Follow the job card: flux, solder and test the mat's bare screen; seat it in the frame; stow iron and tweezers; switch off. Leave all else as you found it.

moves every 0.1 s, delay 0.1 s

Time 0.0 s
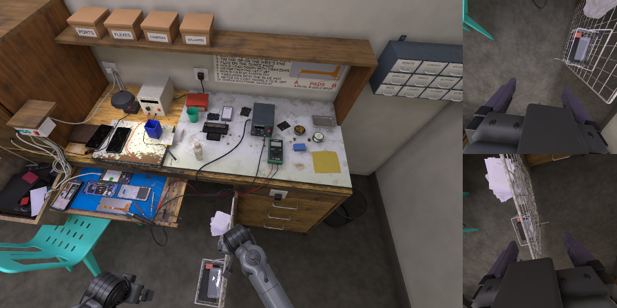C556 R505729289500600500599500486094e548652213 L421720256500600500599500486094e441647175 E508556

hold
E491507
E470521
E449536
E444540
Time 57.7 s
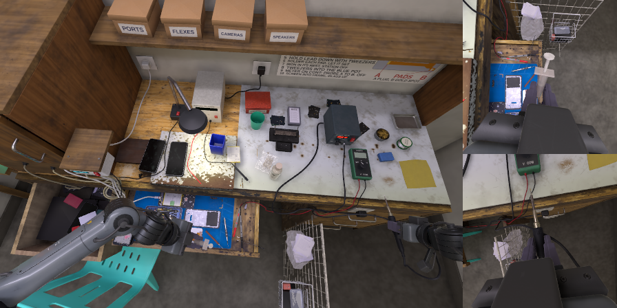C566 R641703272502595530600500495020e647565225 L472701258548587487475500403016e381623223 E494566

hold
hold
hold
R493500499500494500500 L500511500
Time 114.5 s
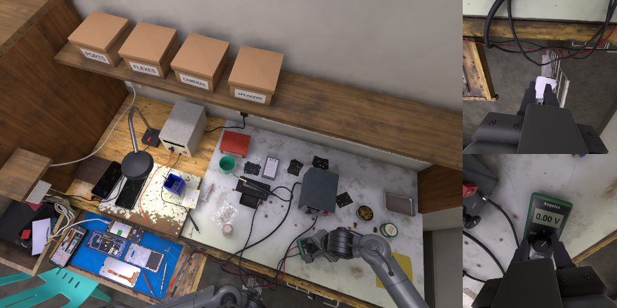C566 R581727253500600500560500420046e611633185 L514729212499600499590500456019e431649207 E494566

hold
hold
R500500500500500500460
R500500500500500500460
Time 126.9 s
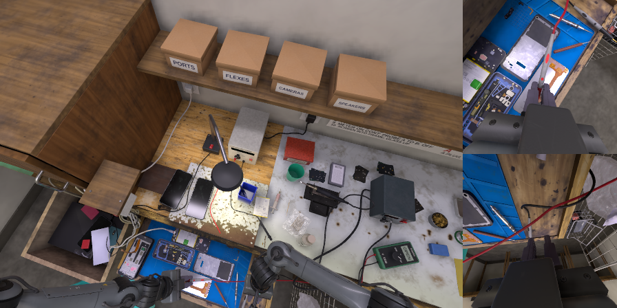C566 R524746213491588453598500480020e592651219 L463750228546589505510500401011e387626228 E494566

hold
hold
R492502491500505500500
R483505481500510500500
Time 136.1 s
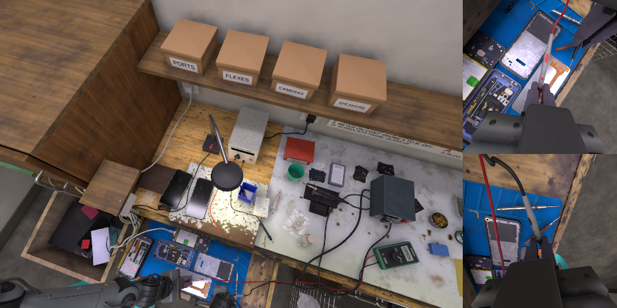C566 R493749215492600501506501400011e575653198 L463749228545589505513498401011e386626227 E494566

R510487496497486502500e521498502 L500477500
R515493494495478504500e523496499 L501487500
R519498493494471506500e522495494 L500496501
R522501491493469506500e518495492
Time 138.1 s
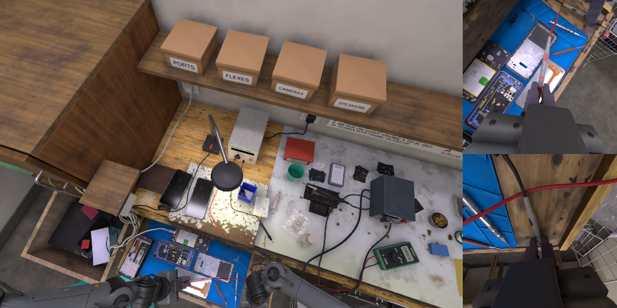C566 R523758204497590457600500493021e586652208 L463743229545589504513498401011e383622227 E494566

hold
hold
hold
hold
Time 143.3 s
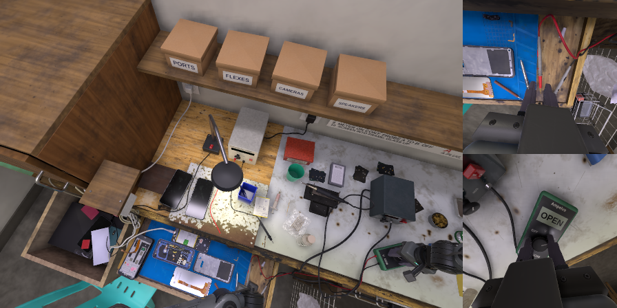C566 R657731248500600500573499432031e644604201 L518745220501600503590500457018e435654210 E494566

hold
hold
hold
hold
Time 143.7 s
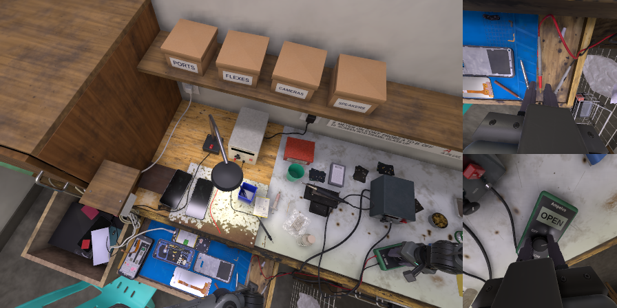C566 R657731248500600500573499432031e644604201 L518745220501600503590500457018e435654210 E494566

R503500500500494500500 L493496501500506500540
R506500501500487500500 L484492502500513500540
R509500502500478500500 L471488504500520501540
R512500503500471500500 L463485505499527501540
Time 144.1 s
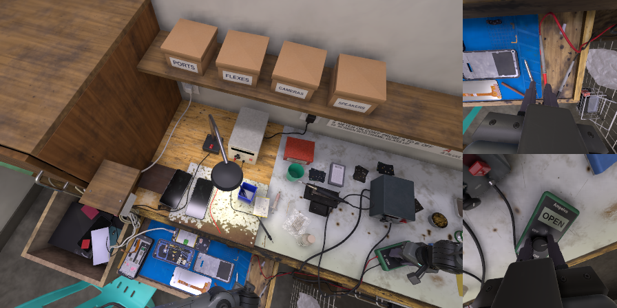C566 R659731248500600500585500448031e645603203 L511741221502600503580501441018e427652212 E494566

R514500503500467500500 L457488505499531501540
R516500503500465499500 L455493504500533501540e463485517
R516500502500465499500 L455499504500534501534e466483524
R516500502500465500500 L455504503499534501500e469480526
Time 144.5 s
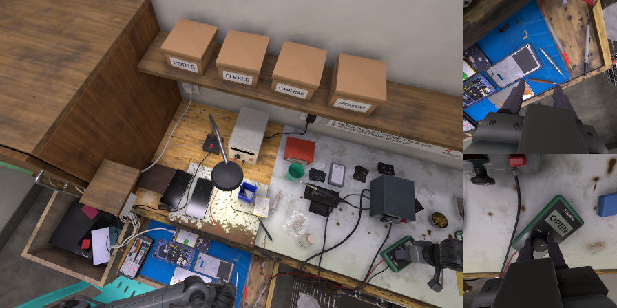C566 R665731249500600500600500498031e647600209 L491738223501600502542501409072e411646219 E494566

R513500501500465500500 L454511501499533501500
R510500502500465499500 L454515501499533501500
R505501502500465499500 L456517502499532501500
R502501501500465499500 L460516501499529501500
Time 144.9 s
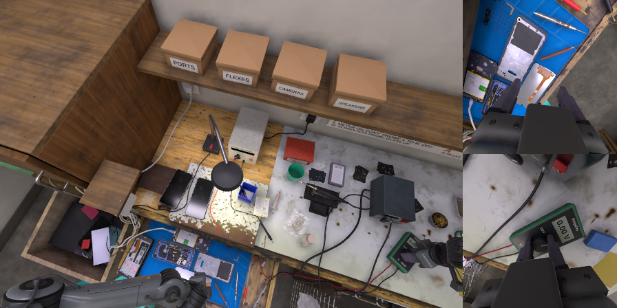C566 R669731250500600499587501550031e647599214 L471744224500600500492500400077e400636230 E494566

R501501500501465499500 L471511500500521501500
R500501500501465500500 L481507500500513500500
R500501500501465500500 L491503500500507500500
R500501500500464500500 L497501500
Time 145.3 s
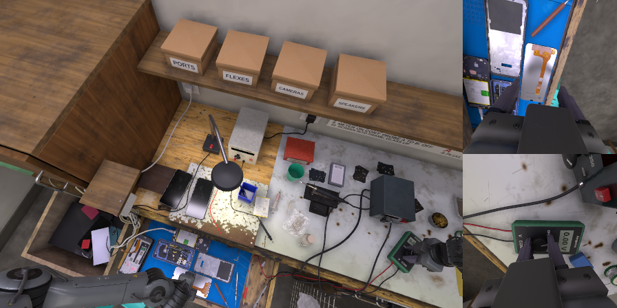C566 R669731250500600500549500587031e648597216 L462747224500600500469500405077e396632233 E494566

R500501500500464499500
R500501500500465500500
R500501500500465500500
R500501499500465500500
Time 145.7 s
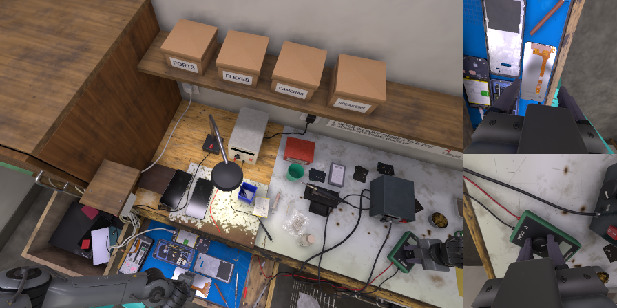C566 R670731250500600499496501600031e648596218 L462747224500600500469500405077e397632233 E494566

R500501500500466500500
R499501500500469500500
R500500500500476500500
R500500500500485500515
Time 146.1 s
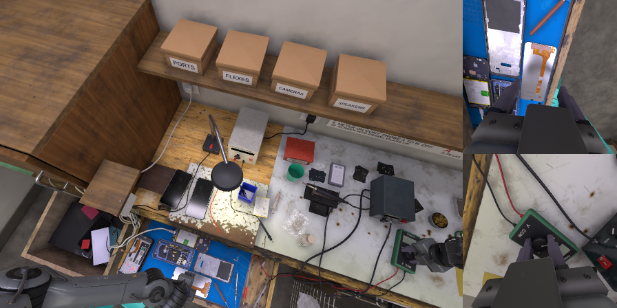C566 R669731250500600499453501588031e649595220 L462747224500600500469500405077e397632233 E494566

R500500500500492500500
hold
hold
hold
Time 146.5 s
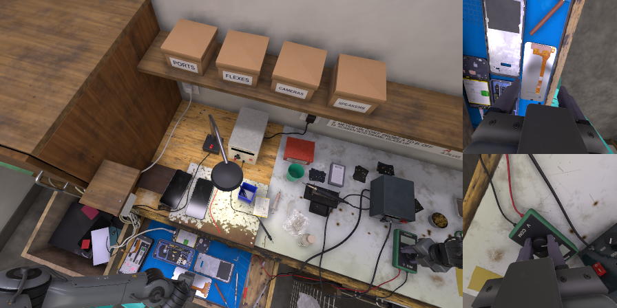C566 R669731250500600500447501585045e649595220 L462747224500600500469500405077e397632233 E494566

hold
hold
hold
R500489500 L500512500
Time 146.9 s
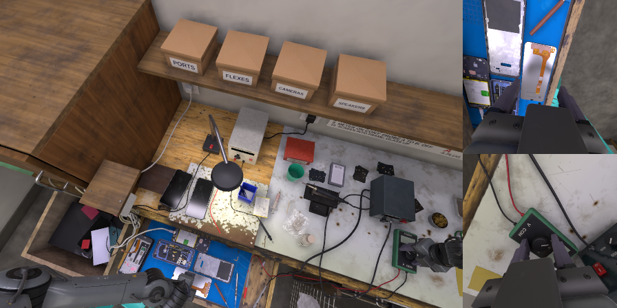C566 R669731250500600500447501585046e649595220 L462747224500600500469500405077e397632233 E494566

R496478499500501501534 L501523500
R483472494499502506500 L503523500500499499500
R464473488497503511500 L501519500e511507502
R446479483496505516500 L498515500
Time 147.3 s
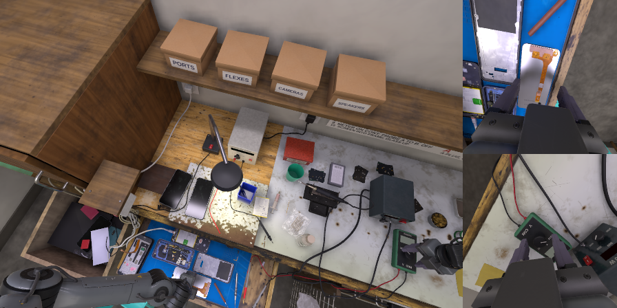C566 R661720247492600498450498586063e651581223 L462757223501600500470500405077e402636233 E494566

R437484480495506520500 L499511501
R434485478495506521500
R433485478495506521500 L500502499
R432486480494506521500
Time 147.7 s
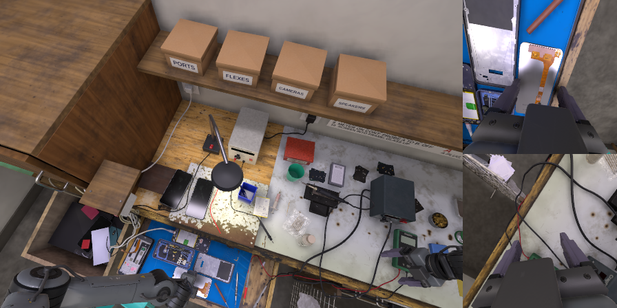C566 R633713238463592493460491591080e652574225 L462759224501600501470501405077e403637233 E494566

R432488481494506521500
R432492485495506521500
R432496487495507521500
R432501490494507521500
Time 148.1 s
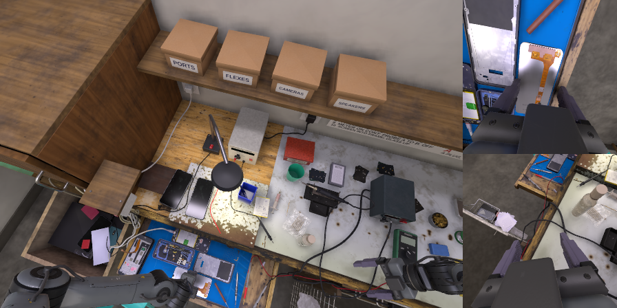C566 R602709232435575491472487595080e652580222 L462759224501600501470501405077e403637233 E494566

R432504493495506521500
R432506496495506520500
R433507496495506520500
R433506496495506520500
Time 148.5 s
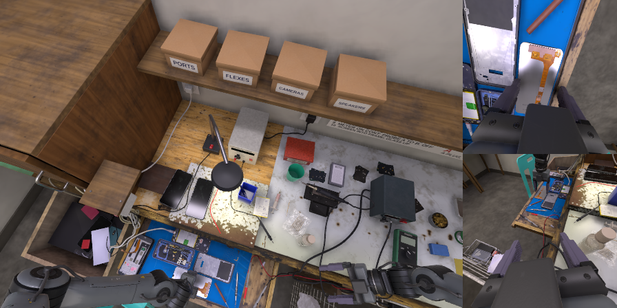C566 R572712229414550493486488598080e647601214 L462759224501600501470501405077e403637233 E494566

R434506495495506520500
R435506495495506520500
R435507496495506520500
R438506497495505519500
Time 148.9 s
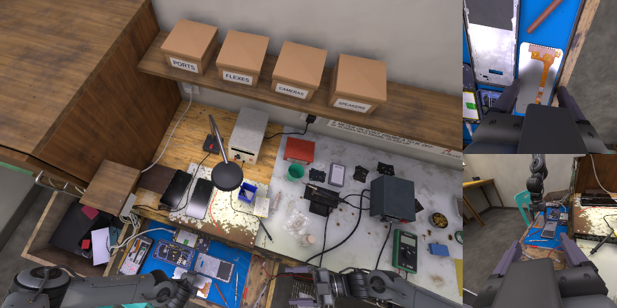C566 R542715228402521499498494600080e632624208 L462759224501600501470501405077e403637233 E494566

R444505497495505517500
R459504498496504512500
R475503498498502507500
R490501499499501503500
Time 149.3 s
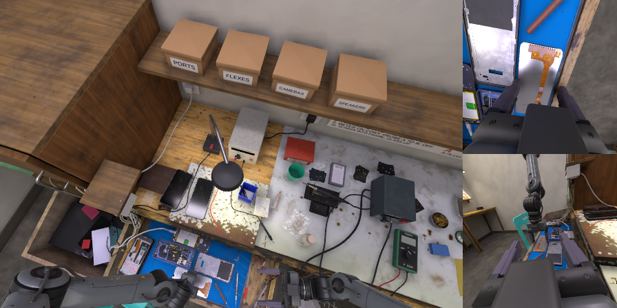C566 R523716227400501504504499600080e618638208 L462759224501600501470501405077e403637233 E494566

R497500499
R500500500500500500500
hold
L500501500
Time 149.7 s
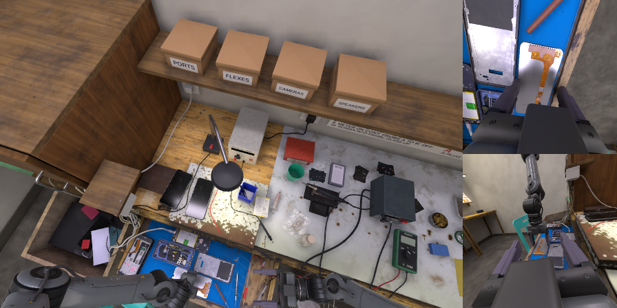C566 R522716227400500505505500600080e617639208 L462759224501600501470501405077e403637233 E494566

L501501502
L502500505
R501500500 L502500507
L502500508
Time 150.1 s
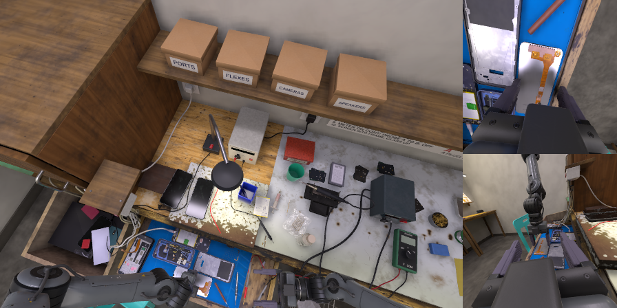C566 R522716227400500505505500600080e617639208 L463759225501600500470500405077e404637234 E494566

hold
L501501502
L500502500
L500503500
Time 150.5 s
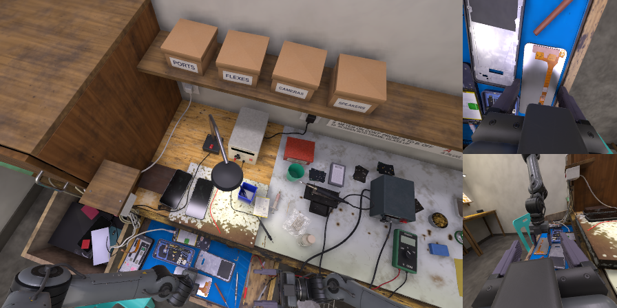C566 R522716227400500505505500600080e617639208 L463760226501600500470500405077e404637234 E494566

hold
hold
L501501500500500500500
L501501500500500500496
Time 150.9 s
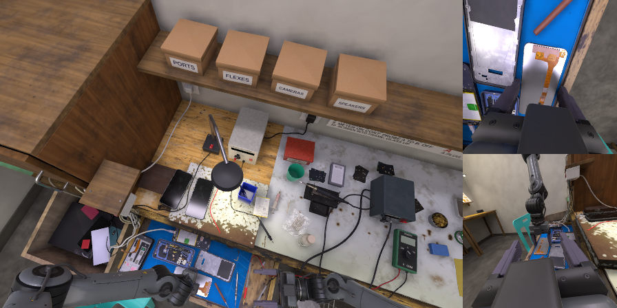C566 R522716227400500505505500600080e617639208 L463760226500600500470500405077e404637234 E494566

hold
hold
hold
hold
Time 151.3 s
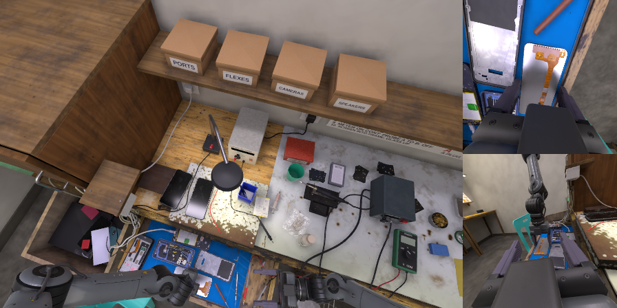C566 R522716227400500505505500600080e617639208 L463760226500600500470500405073e404637234 E494566

L500501500500500500496
hold
L500501500500500500496
hold
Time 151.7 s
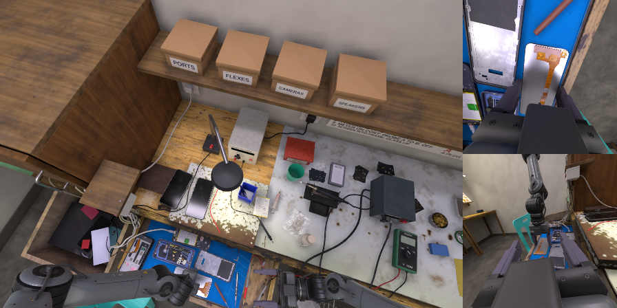C566 R522716227400500505505500600080e617639208 L463760226500600500470500405071e404637234 E494566

hold
hold
hold
hold
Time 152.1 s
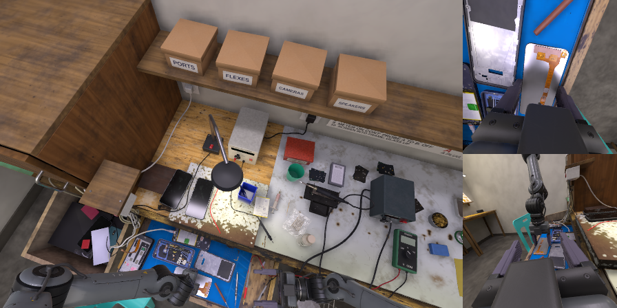C566 R522716227400500505505500600080e617639208 L463760226500600500470500405071e404637234 E494566

L500494500
L500485500
L500474500
R499500500 L501466500499500499500
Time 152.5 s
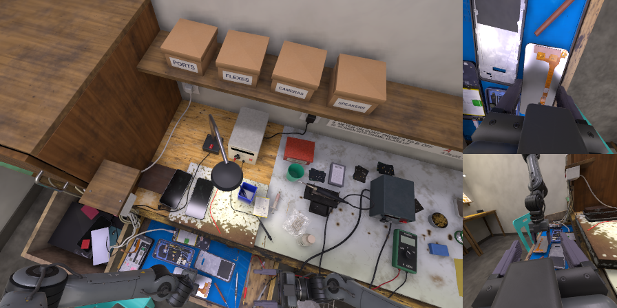C566 R522716227400500505505500600080e617639208 L463753226500600500470500405071e400635234 E494566

R497500500 L507463500498499492500
R495500500 L513464501497498483500e471476499
R491500501 L516470500495497474500e468474493
R488500501 L519476500494495468500e470476486
